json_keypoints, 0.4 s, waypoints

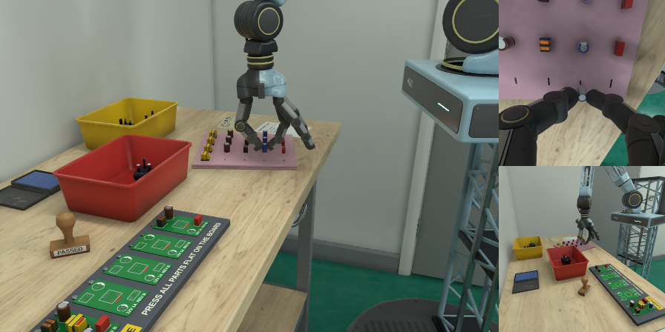R 497 -69 62, -6 0 -100, -100 1 6, 8, tips 0 -17 176, 30 103 172, 0 15 178, -30 106 171. Camera 507 962 431, 2 -92 -39, -100 -2 0
{"arm": {"points": [504.2, -69.3, 181.4, 511.5, -69.5, 60.8, 483.3, -69.2, 62.4], "thumb": [0.0, -16.5, 175.8], "index": [30.3, 103.4, 171.9], "middle": [0.0, 15.0, 177.8], "ring": [-30.3, 106.0, 171.1]}}

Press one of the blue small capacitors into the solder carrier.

{"arm": {"points": [519.2, -30.4, 206.9, 522.6, -30.8, 86.5, 502.7, -29.8, 87.6], "thumb": [0.0, -12.4, 174.5], "index": [30.3, 99.9, 173.3], "middle": [0.0, 8.6, 175.5], "ring": [-30.3, 100.2, 173.3]}}
